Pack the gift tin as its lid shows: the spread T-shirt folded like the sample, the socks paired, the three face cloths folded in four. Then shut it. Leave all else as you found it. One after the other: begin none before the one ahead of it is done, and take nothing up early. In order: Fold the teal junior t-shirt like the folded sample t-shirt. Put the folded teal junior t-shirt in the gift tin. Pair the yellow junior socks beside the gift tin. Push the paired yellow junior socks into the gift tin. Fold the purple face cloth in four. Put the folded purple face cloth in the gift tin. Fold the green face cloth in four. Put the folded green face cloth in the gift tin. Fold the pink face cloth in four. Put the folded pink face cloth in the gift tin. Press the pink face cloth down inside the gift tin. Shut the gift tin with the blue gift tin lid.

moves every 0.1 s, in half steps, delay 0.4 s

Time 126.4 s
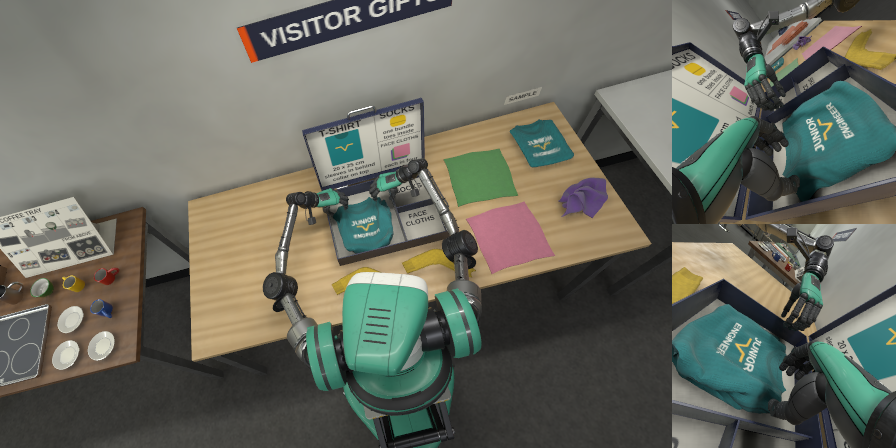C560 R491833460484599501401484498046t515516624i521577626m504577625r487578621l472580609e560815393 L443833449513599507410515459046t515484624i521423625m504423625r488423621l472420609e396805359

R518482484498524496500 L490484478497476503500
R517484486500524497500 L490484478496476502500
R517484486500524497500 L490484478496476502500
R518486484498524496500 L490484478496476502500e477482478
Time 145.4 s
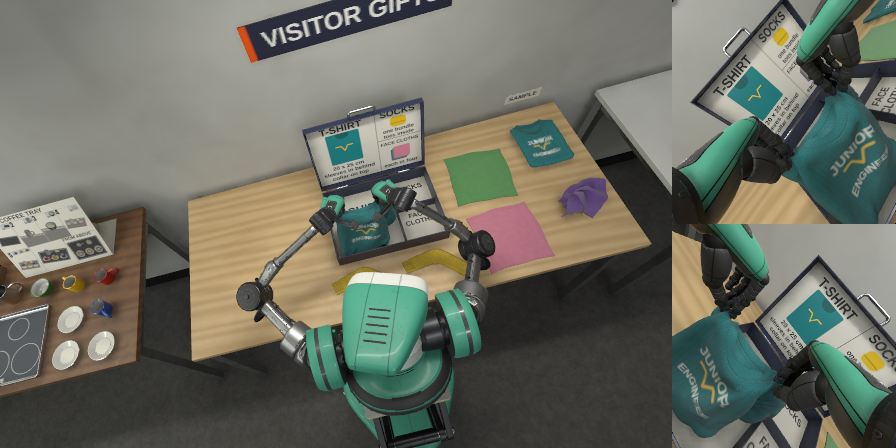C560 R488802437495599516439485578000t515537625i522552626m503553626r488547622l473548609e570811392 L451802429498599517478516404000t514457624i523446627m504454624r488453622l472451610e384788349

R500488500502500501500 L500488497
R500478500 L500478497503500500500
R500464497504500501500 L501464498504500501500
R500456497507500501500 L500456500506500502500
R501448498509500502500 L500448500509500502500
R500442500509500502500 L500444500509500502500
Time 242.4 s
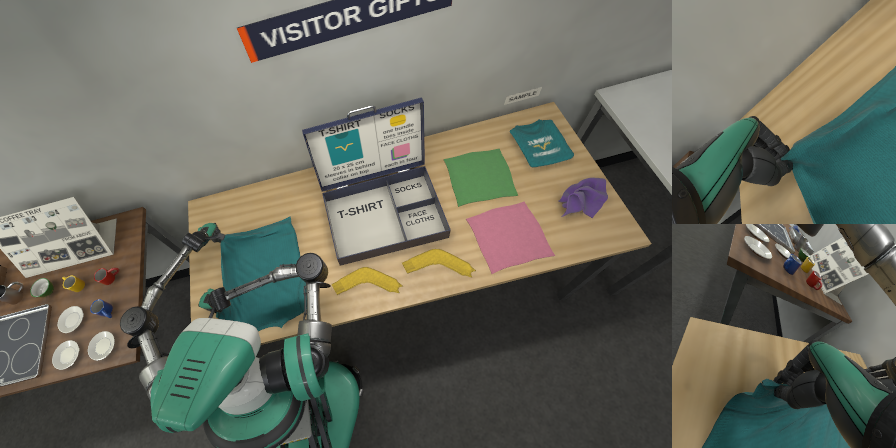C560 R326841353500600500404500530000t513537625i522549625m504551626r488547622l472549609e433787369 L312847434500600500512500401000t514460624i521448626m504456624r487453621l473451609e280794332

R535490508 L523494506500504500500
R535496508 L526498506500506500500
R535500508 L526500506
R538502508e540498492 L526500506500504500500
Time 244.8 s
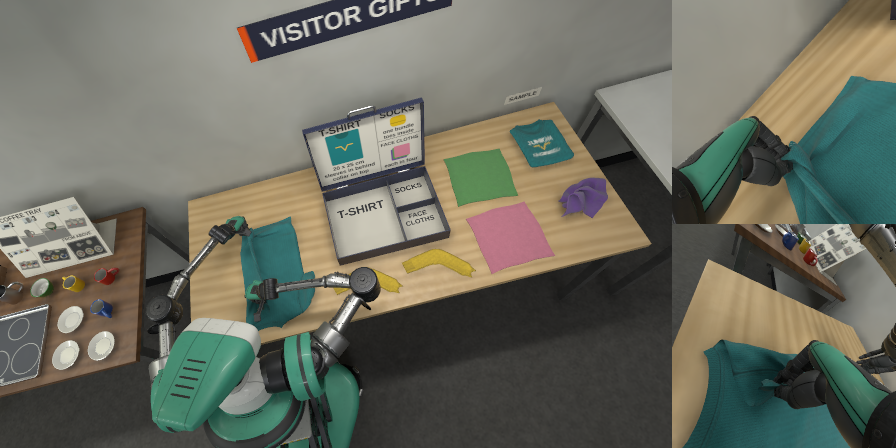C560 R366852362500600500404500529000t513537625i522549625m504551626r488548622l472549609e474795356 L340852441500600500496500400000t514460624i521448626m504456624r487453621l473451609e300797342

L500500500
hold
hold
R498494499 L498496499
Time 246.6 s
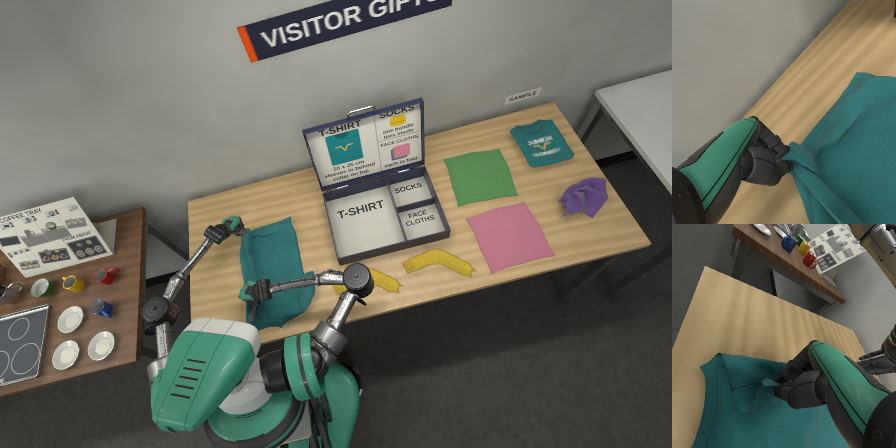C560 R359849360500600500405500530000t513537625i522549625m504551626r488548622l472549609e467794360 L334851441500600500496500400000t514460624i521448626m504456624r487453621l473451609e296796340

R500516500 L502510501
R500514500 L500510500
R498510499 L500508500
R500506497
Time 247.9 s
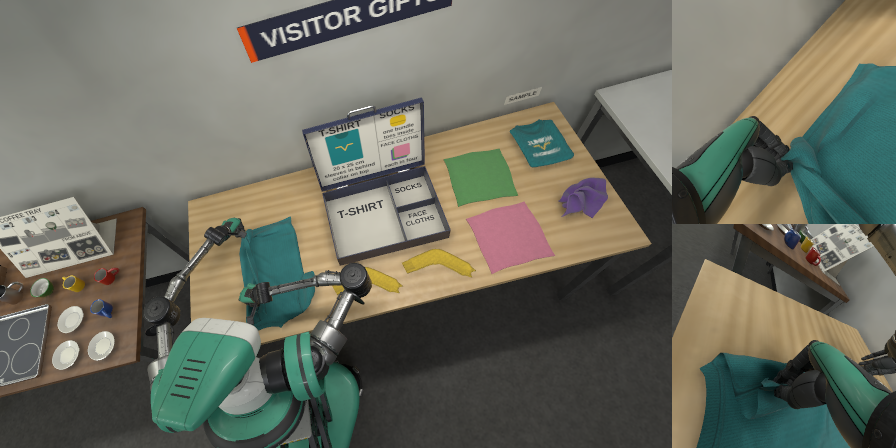C560 R358854360500600500405500530000t513537625i522549625m504551626r488548622l472549609e466796361 L333854441500600500496500400000t514460624i521448626m504456624r487453621l473451609e296798340

R475464492 L485478493500496500500
R471466494 L484480492500496500500
R471470494 L482482493
R471478491 L482488493500498500500
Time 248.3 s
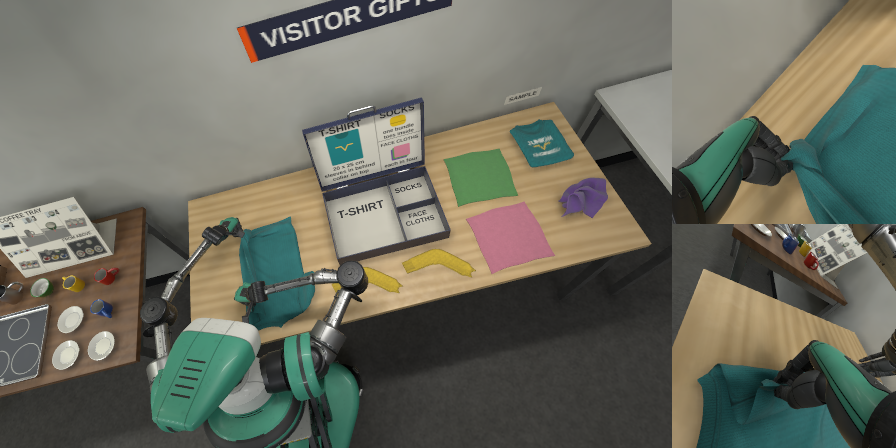C560 R354848359500600500405500530000t513537625i522549625m504551626r488548622l472549609e463793363 L331851440500600500497500400000t514460624i521448626m504456624r487453621l473451609e294796339

R470484493 L482492493500496500500
R468492492 L481496492500496500500
R468498492 L480498493500496500500
R465500492 L478498492500496500500
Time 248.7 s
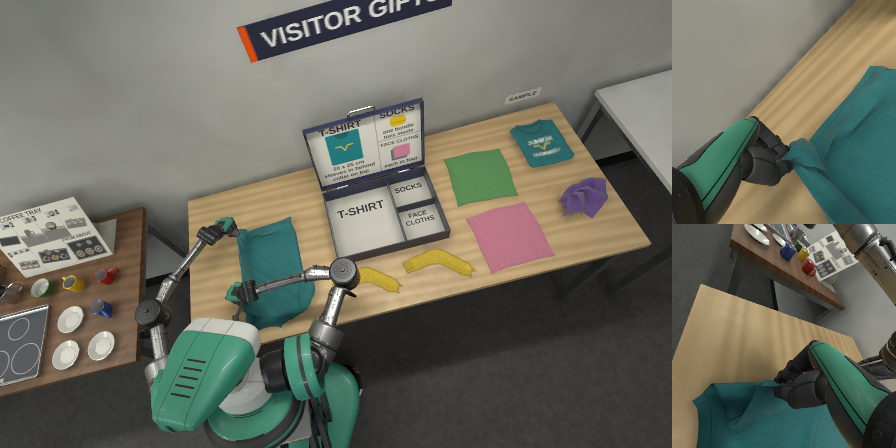C560 R348842358500600500405500530000t513537625i522549625m504551626r488548622l472549609e456790365 L328847439500600500500500400000t514460624i521448626m504456624r487453621l473451609e290795338

R464500491 L478500492498496499500e486492491
R464500491 L476500491498496499500
R462502489 L475502492500496500500
R461504491 L474506491
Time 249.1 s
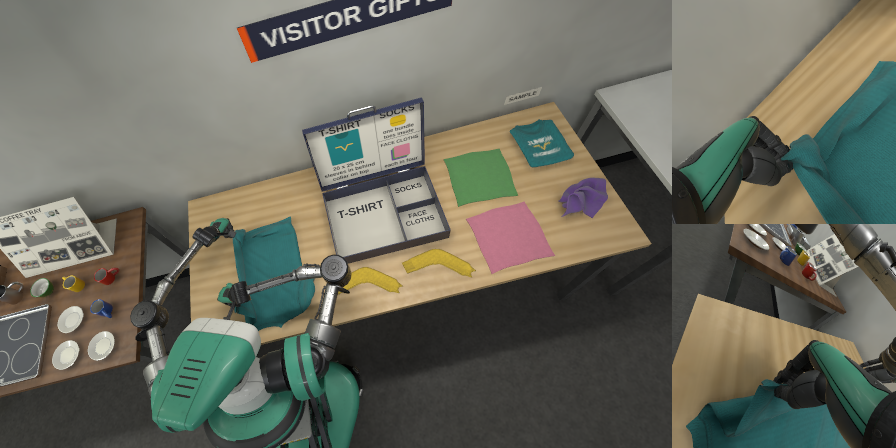C560 R341841356500600500405500530000t513537625i522549625m504551626r488548622l472549609e449790367 L323847437500600500503500400000t514460624i521448626m504456624r487453621l473451609e287795336

R461506491e459498505 L475506492500496500500
R464506491e463496503 L477504494
R468506492 L482506493500498500500
R477504494 L487504494500498500500
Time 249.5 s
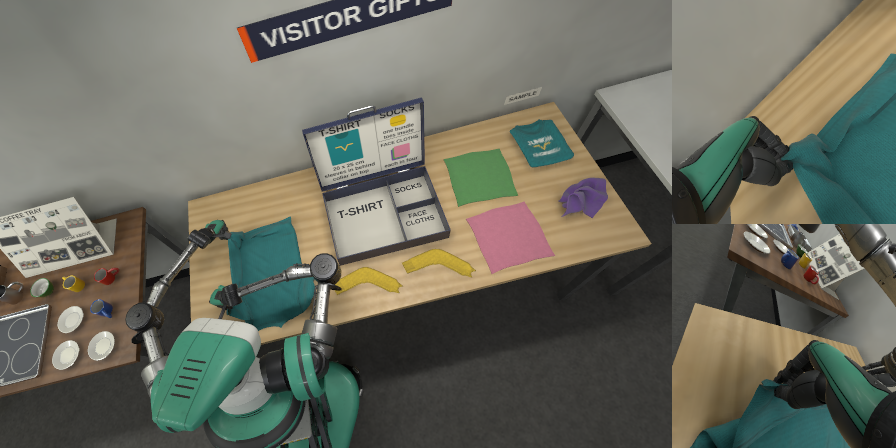C560 R333842354501600500405500530000t513537625i522549625m504551626r488548622l472549609e440790369 L318848435500600500505500400000t514460624i521448626m504456624r487453621l473451609e283794334

R485504496 L488504495
R491502498
hold
hold
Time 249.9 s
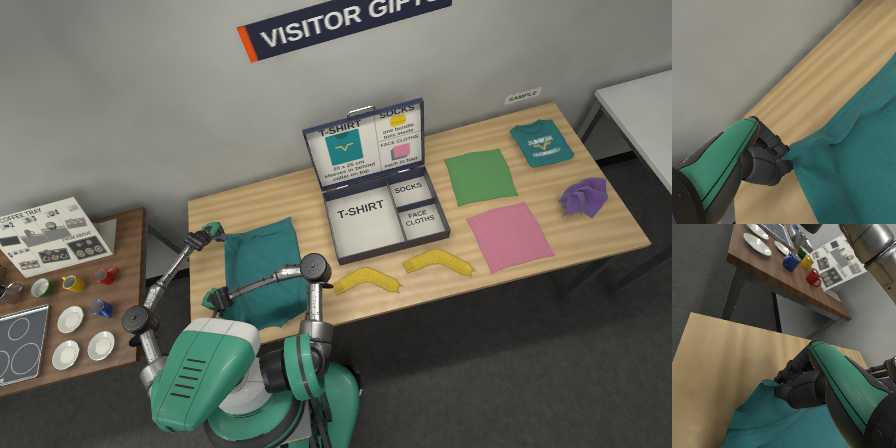C560 R326843353501600500405500530000t513537625i522549625m504551626r488548622l472549609e432790369 L314849434500600500508500400000t514460624i521448626m504456624r487453621l473451609e281795332

hold
hold
hold
R504498501500500503500 L502498501500500503500
R509496502499500504500 L504498501499500504500
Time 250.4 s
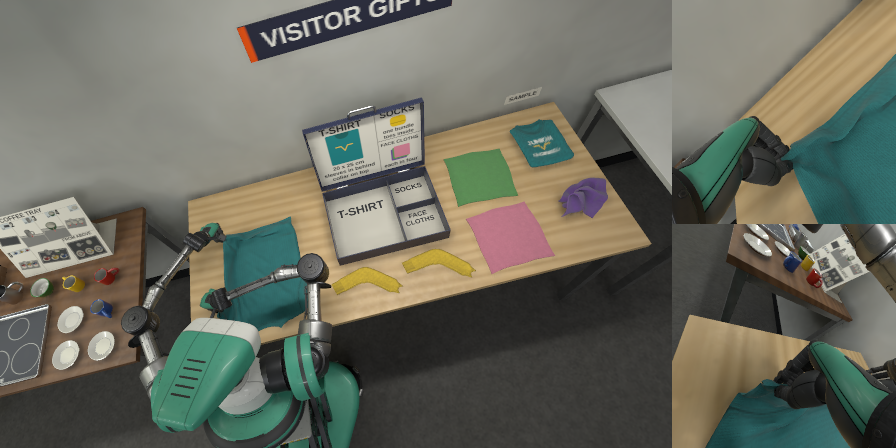C560 R325843352500600500405500530000t513537625i522549625m504551626r488548622l472549609e431790370 L313849434500600500508500400000t514460624i521448626m504456624r487453621l473451609e280795332

R513494503499500504500 L509496502499500507500
R516492503498500506500 L512494502498500509500
R519492503499500507500 L512492502497500510500
R520494504499500507500 L513494503498500512500
R520494504498500509500 L513496503498500512500
R520494504498500509500 L513496503498500512500
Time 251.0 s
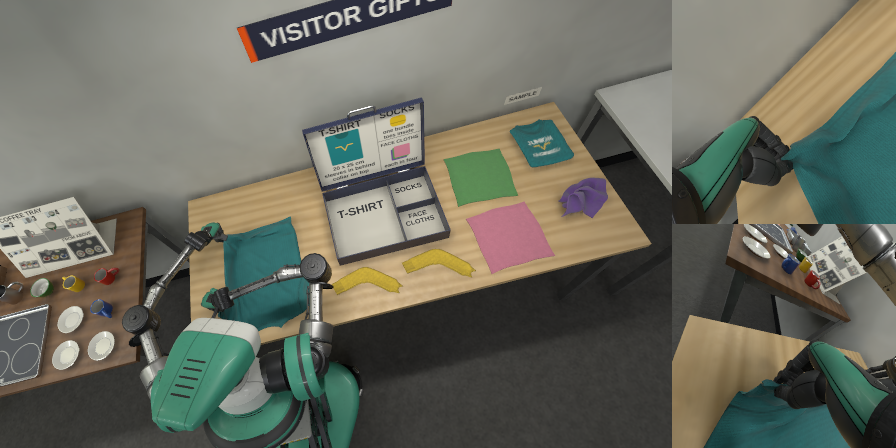C560 R327843353497600500405498530000t513537625i522549625m504551626r488548622l472549609e436791369 L314849434496600499508500400000t514460624i521448626m504456624r487453621l473451609e282794333

R520496504499500507500 L513496503498500512500
R520496504498500506500 L513496503498500512500
R522496505496500507500 L513496503497498513500
R522498505498500509500 L513498503497500513500
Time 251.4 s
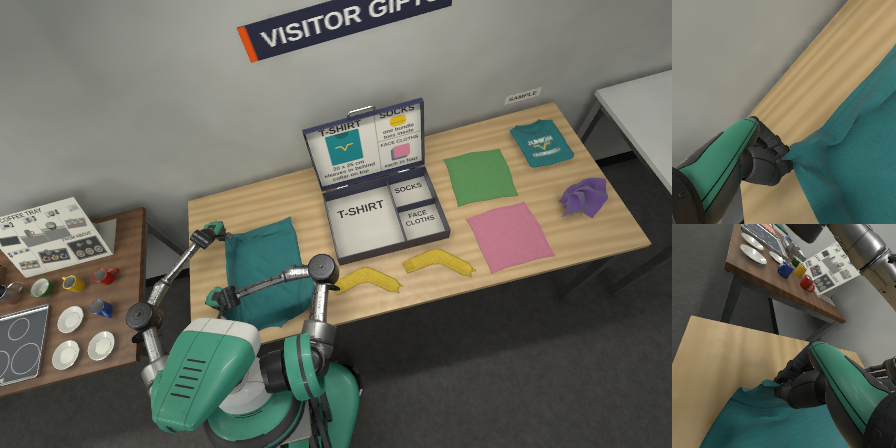C560 R331841354491600498405492530000t513537625i522549625m504551626r488548622l472549609e443792369 L317848435489599497508498400000t514460624i521448626m504456624r487453621l473451609e287792336

R522500505498498509500e537504490 L515500504498500512500
R522500505498498509500 L515500504498500512500
R520500504499498510500 L515498504497502510500
R523502504501496508500 L513500503497502510500
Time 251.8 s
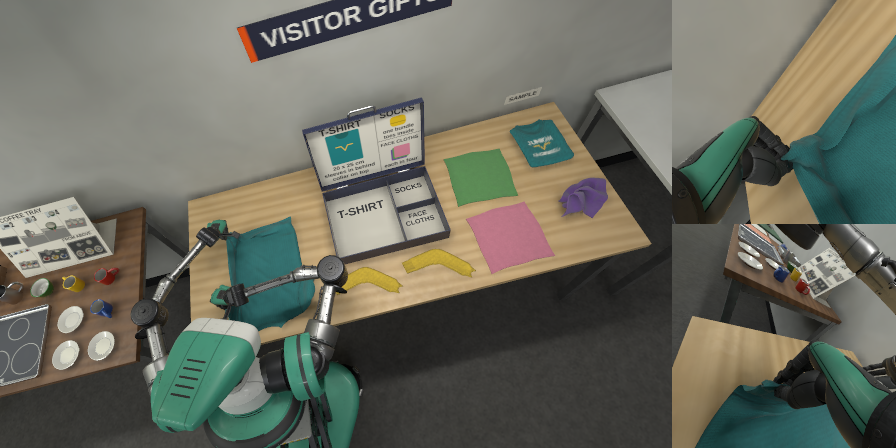C560 R335841355486599497406487530000t513537625i522549625m504551626r488548622l472549609e450794367 L319847436480598496509497400000t514460624i521448626m504456624r487453621l473451609e292791338

R522504505499496507500 L513502503498502512500
R522504505498496509500 L515502504497502513500
R522504505499496510500 L515502504497502513500
R523506504499496510500 L516502503497500510500
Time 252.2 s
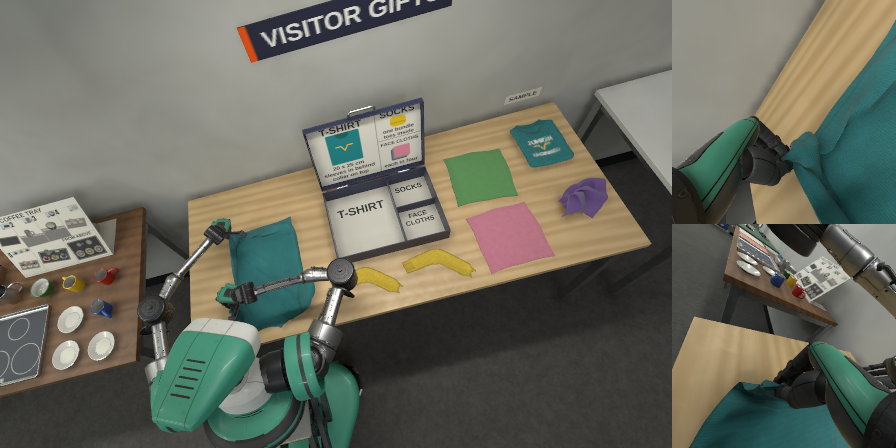C560 R339841356479598496406481529000t513537625i522549625m504551626r488548622l472549609e458796364 L322847436472596494508496400000t514460624i521448626m504456624r487453621l473451609e297791341

R522508505498496509500 L513502503497500510500
R522508505498496509500 L513502503498502512500
R522508505499496510500 L513504506498502512500
R522508505501496508500 L515504504498502512500
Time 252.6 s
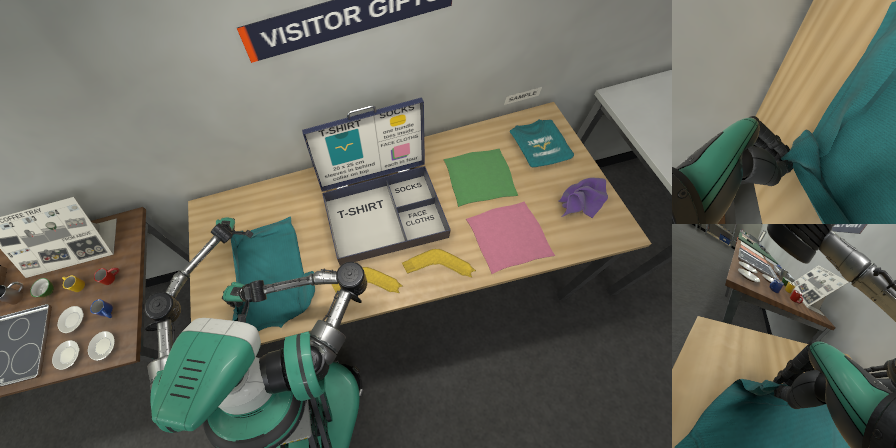C560 R343841357473596495407475526000t513537625i522549625m504551626r488548622l472549609e466798361 L324847437464593492507494400000t514460624i521448626m504456624r487453621l473451609e303791343

R520508504499496507500 L513504503495502512500
R520510504498496509500 L512506502495502512500
R520512504499496510500 L512508505497502510500
R520514504501496508500 L512508505498502512500
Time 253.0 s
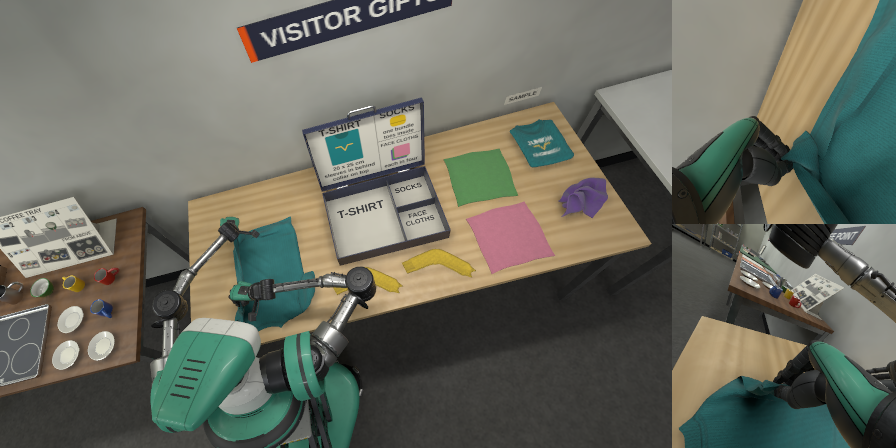C560 R348843358466594493408469523000t513537625i522549625m504551626r488548622l472549609e473800357 L327848438457590490507493401000t514460624i521448626m504456624r487453621l473451609e310792344

R519516503501494508500 L512508505498502512500
R519518503501494508500e517498486 L512508505498502512500
R519520503501496508500e517498486 L512510505497502510500
R517520504499496510500 L512512502495502512500
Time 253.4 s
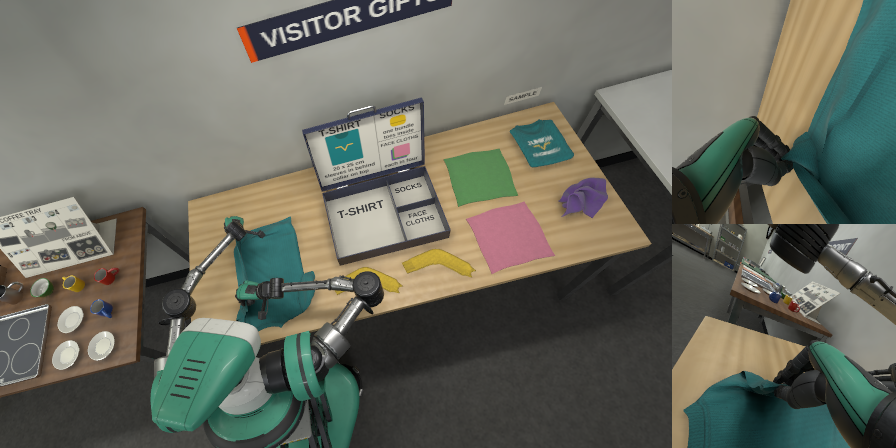C560 R352845359461592491409463521000t513537625i522549625m504551626r488548622l472549609e478801353 L329849439449585488506490401000t514460624i521448626m504457624r487453621l473451609e317793345

R516518503499496507500 L510510503497500510500e545524496
R513516503501498506500 L509508502498500509500e539524496
R510512503499498504500 L504508501499502507500e528518497
R506508502500498503500 L504504501e520510498
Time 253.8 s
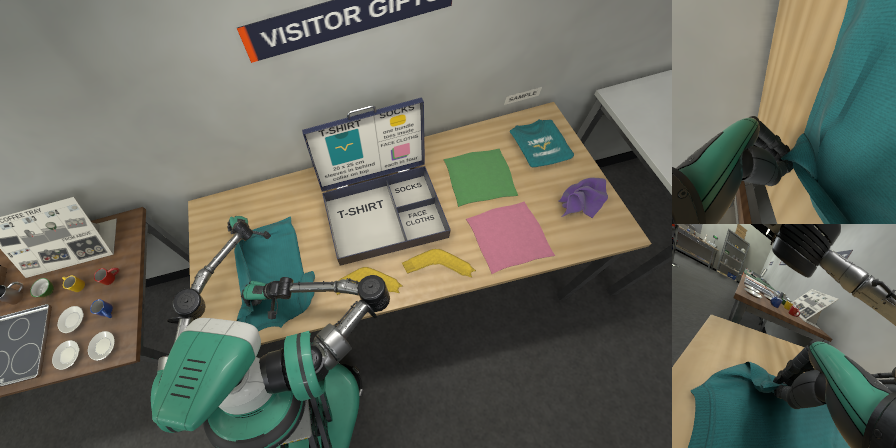C560 R355849359455589490411457517000t513537625i522549625m504551626r488548622l472549609e482801349 L331851440443581487506488401000t514460624i521448626m504457624r487453621l473451609e326796346

R503504500 L503502500500500503500e514504499
L500502500
L500500500500500500500
L500498500
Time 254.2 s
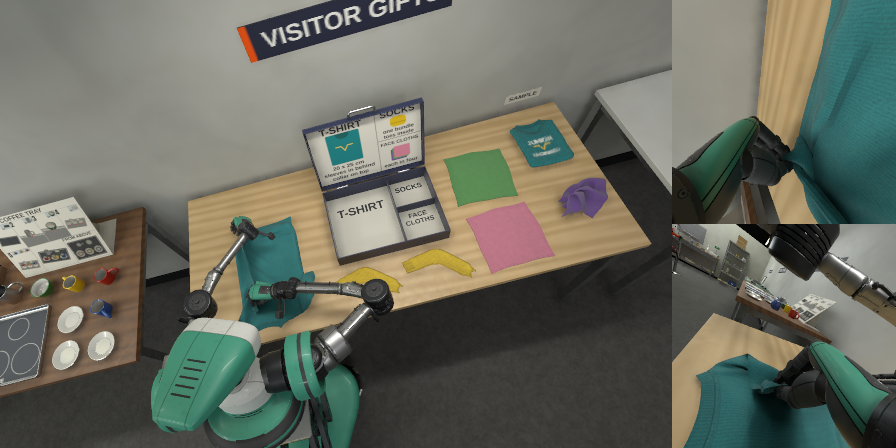C560 R358852360452587489413454516000t513537625i522549625m504551626r488548622l472549609e483803347 L332853440438577486506487401000t514460624i521448626m504457624r487453621l473451609e332800345

hold
hold
R504500498 L502500501
L503500503
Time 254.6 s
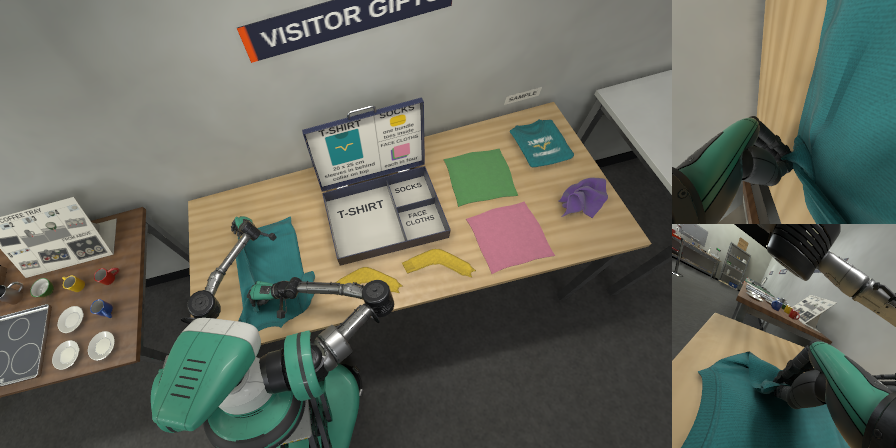C560 R358853360452587489413453515000t513537625i522549625m504551626r488548622l472549609e484804347 L333853440437577486506487401000t514460624i521448626m504457624r487453621l473451609e333800345

R507500498 L504502501
R513500497 L507502501
R515500497 L506502502
R515500497 L509502502
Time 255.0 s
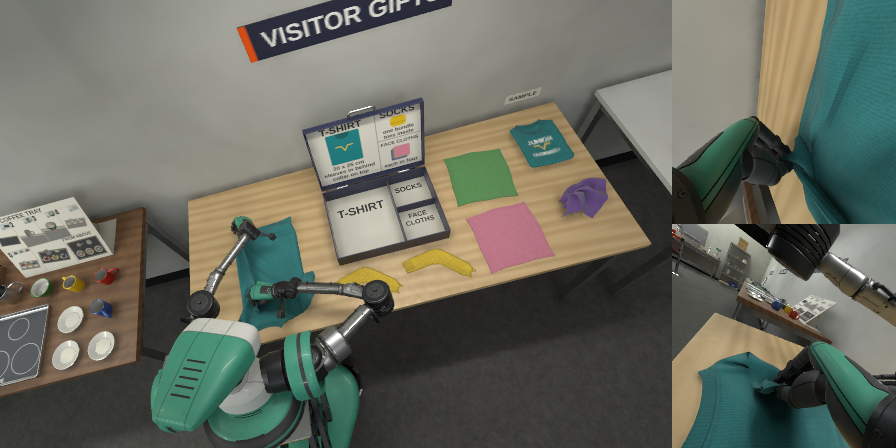C560 R359853360452587489413453515000t513537625i522549625m504551626r488548622l472549609e484804347 L333853440437577486506487401000t514460624i521448626m504457624r487453621l473451609e334800345

R515500497 L508502499e540506489
R514500499 L508500499e537506490
R513500497 L510498501500502500500e518504494
R510502498 L504500501e497502500
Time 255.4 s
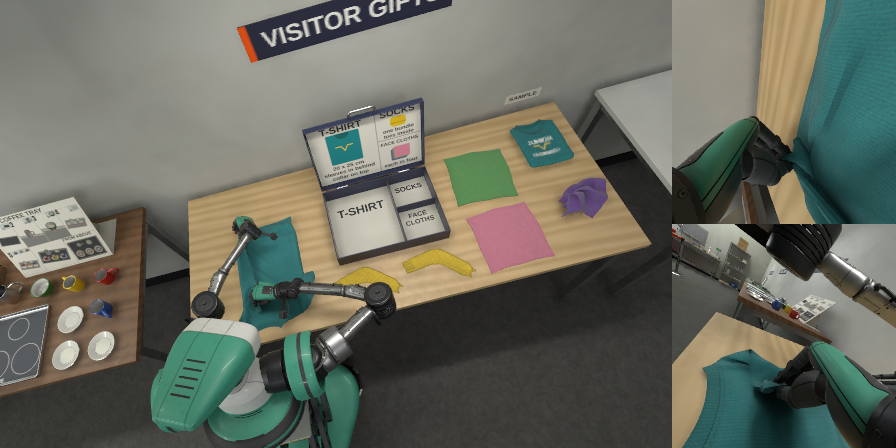C560 R361853360451587489413453515000t513537625i522549625m504551626r488548622l472549609e486804344 L334854441437577486506487401000t514460624i521448626m504457624r487453621l473451609e340801343

R507500498 L500502500e492498501
R504500498
R504500498 L498500499
hold
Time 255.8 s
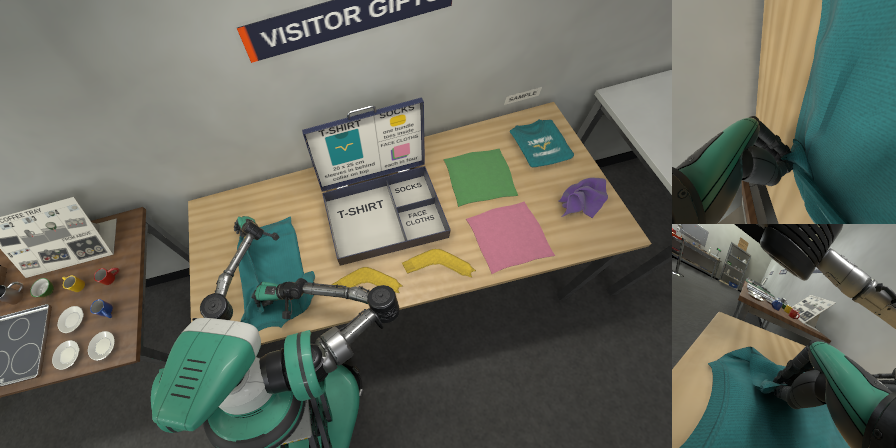C560 R364853360452587489413453516000t513537625i522549625m504551626r488548622l472549609e488805342 L336854441437577486505487401000t514460624i521448626m504457624r487453621l473451609e344802342

hold
hold
hold
hold
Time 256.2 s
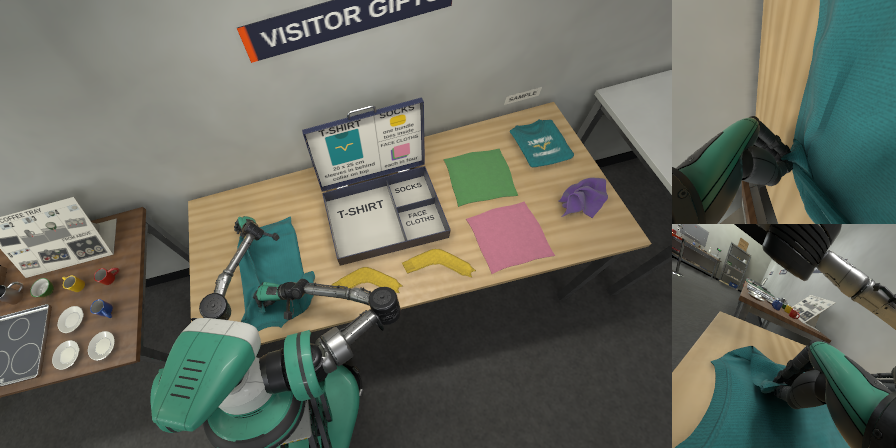C560 R365853359451587489413453515000t513537625i522549625m504551626r488548622l472549609e489804341 L336854441437577486505487401000t514460624i521448626m504457624r487453621l473451609e343802342

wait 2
R500498500502498501500
R501498498502496501500
R501498498502496501500
R501498498503494500500
R503500500504494501500
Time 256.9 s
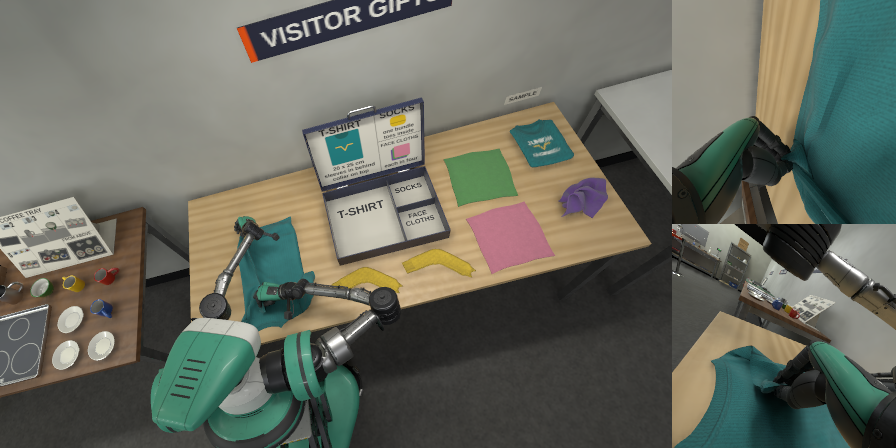C560 R365853360451587489413453515000t513537625i522549625m504551626r488548622l472549609e489805341 L336854441437577486505487401000t514460624i521448626m504457624r487453621l473451609e343802342

R503498500504494501500
R503498500503494500500
R501498498503494500500
R501500498503494503500
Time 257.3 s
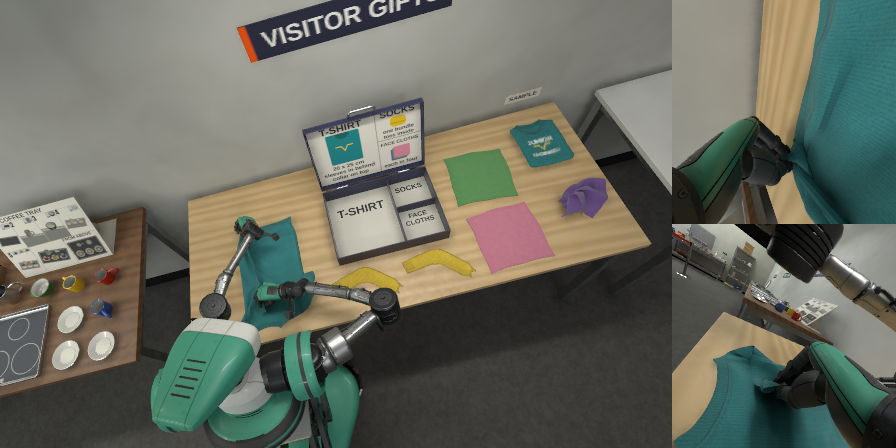C560 R365853359451587489413452510000t513537625i522549625m504551626r488548622l472549609e489806341 L336854441437577486505487401000t514460624i521448626m504457624r487453621l473451609e343802342

R503500497503494503500
R501498498504494501500
R501498498503494500500
R501500498503494500500
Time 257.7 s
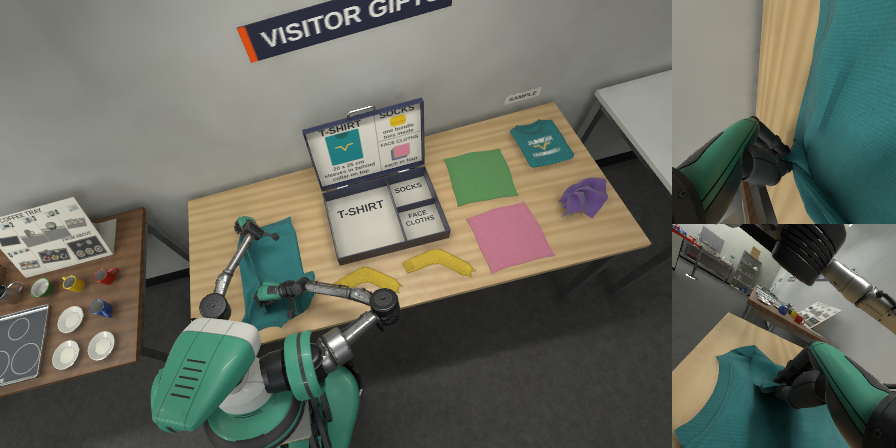C560 R365853359451587489413451505000t513537625i522549625m504551626r488548622l472549609e489807340 L336854441437577486505487401000t514460624i521448626m504457624r487453621l473451609e343802342

R503500500504494501500
R503498500504494501500
R503500500503494500500
R501500498502494501500
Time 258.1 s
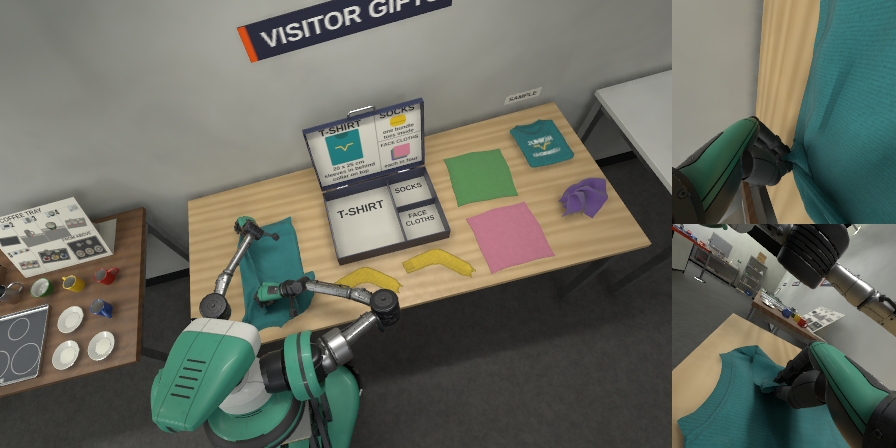C560 R366853359451587489413451500000t513537625i522549625m504551626r488548622l472549609e489807340 L336854441437577486505487401000t514460624i521448626m504457624r487453621l473451609e343802342

R501498498503494503500
R503498497504494501500
R503500497503494500500
R503500500503494500500
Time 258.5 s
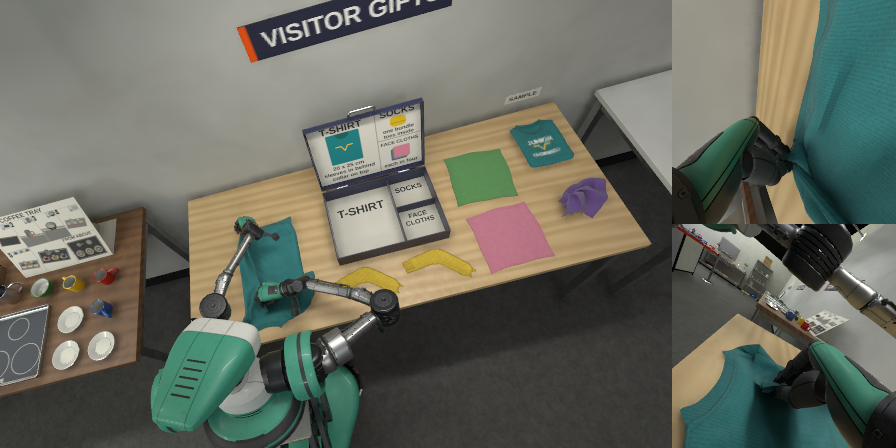C560 R366853359451587489413450495000t513537625i522549625m504551626r488548622l472549609e489808340 L336854441437577486505487401000t514460624i521448626m504457624r487453621l473451609e343802342

R503498500503494500500
R501498498504494501500
R501500498504494501500
R501500498504494501500
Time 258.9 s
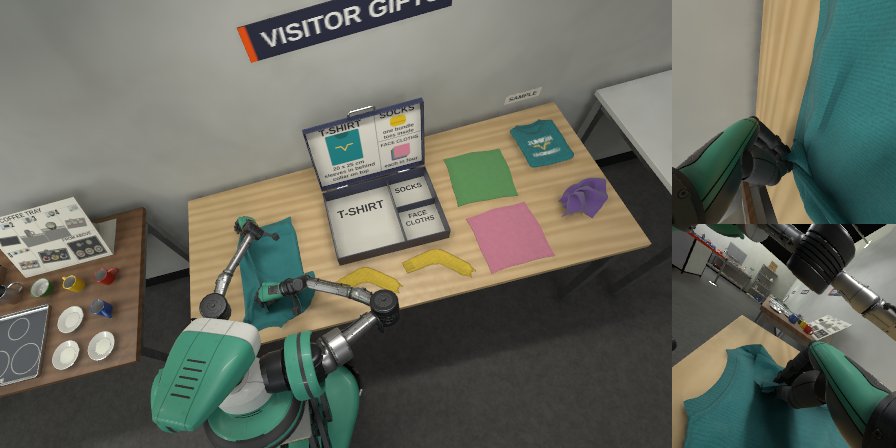C560 R367853359451587489414450490000t513537625i522549625m504551626r488548622l472549609e488809340 L336854441437577486505487401000t514460624i521448626m504457624r487453621l473451609e343802342

R503498500503494500500
R503498500503494500500
R501500498503492503500
R501500498503494503500
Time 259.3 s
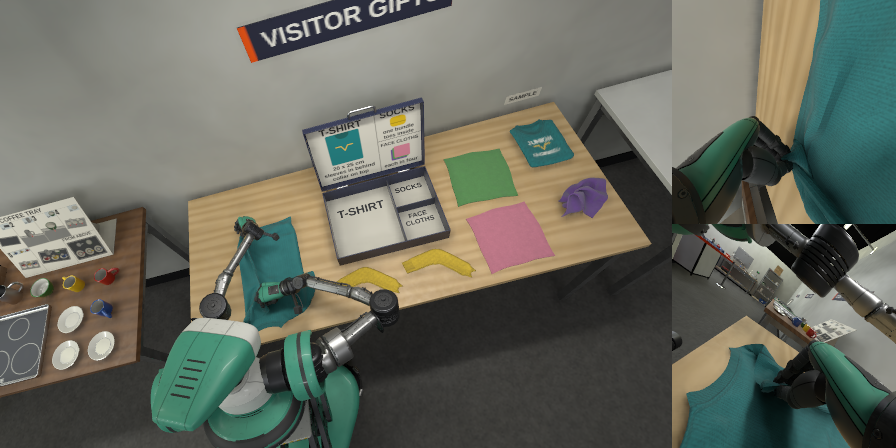C560 R367853359451587490415450484000t513537625i522549625m504551626r488548622l472549609e488809340 L336854441437577486505487401000t514460624i521448626m504457624r487453621l473451609e343802342

R503500500503494500500
R503500500503494500500
R501500498504494501500
R503500497504494501500
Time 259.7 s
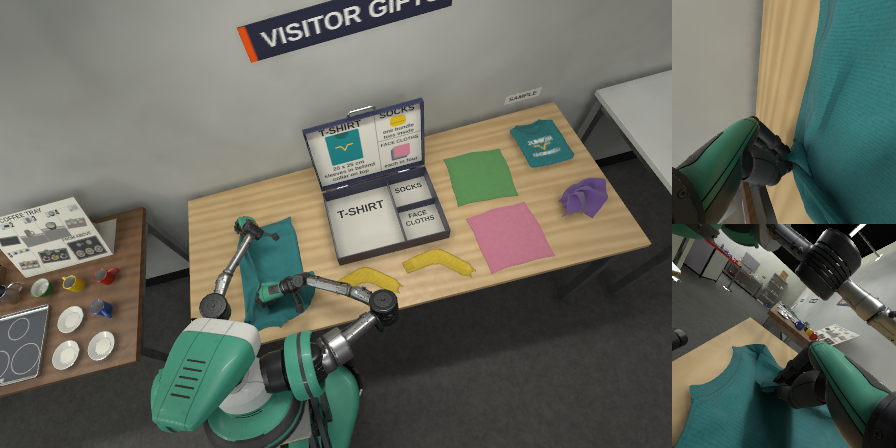C560 R367853359451586489416449479000t513537625i522549625m504551626r488548622l472549609e488810341 L336854441437577486505487401000t514460624i521448626m504457624r487453621l473451609e343802342

R504498498503494500500
R503500500503494500500
R501500498504494501500
R501500498504494501500
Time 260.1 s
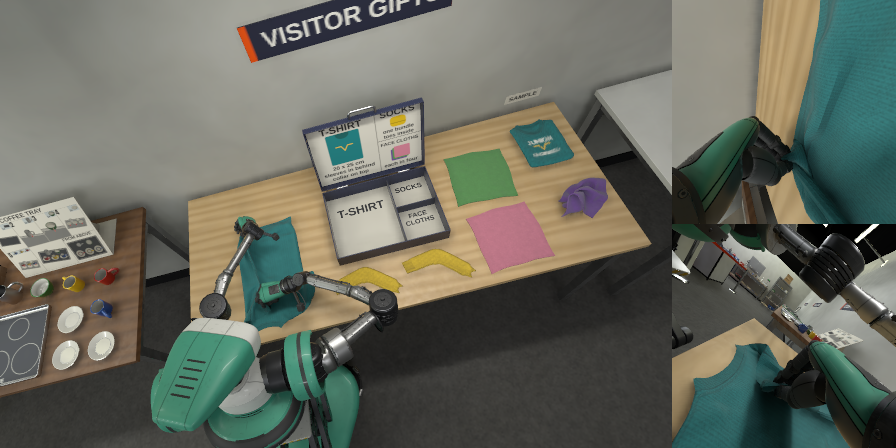C560 R368853359451586489417450474000t513537625i522549625m504551626r488548622l472549609e487810341 L336854441437577486505487401000t514460624i521448626m504457624r487453621l473451609e343802342

R503500500503494500500
R503500500503494500500
R501500498503494503500
R503500497503494503500
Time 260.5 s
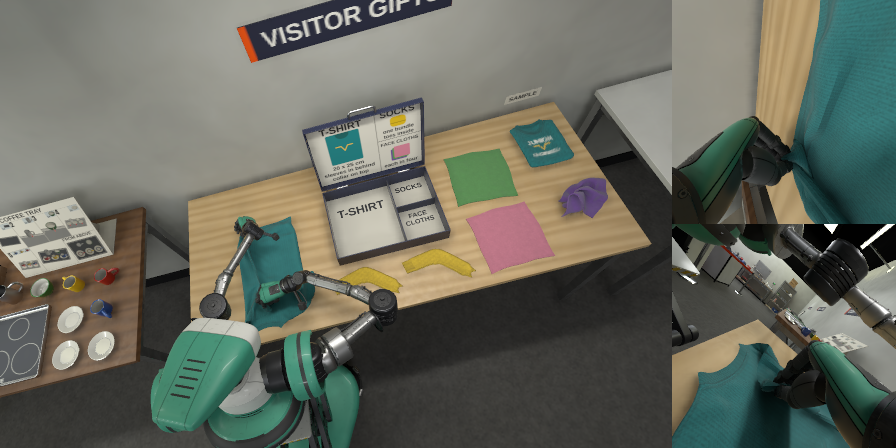C560 R368853359451587490419450469000t513537625i522549625m504551626r488548622l472549609e487810341 L336854441437577486505487401000t514460624i521448626m504457624r487453621l473451609e343802342

R504500498503492500500
R503500500503492500500
R501500498504494501500
R501502498504494501500
